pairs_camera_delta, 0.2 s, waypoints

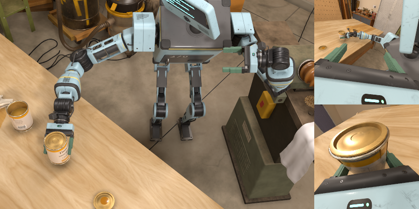R -427 202 1426, -3 94 -34, -100 -5 -5, 90. L 278 -182 1346, -98 -2 22, 16 -74 65, 110. Camera 1402, 7 -63 -77

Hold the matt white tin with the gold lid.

R: position x=+8 y=-11 z=-6 rotation rx=+0.1 ry=-0.5 rz=-0.6 grip=-10 | L: position x=+0 y=+0 z=+0
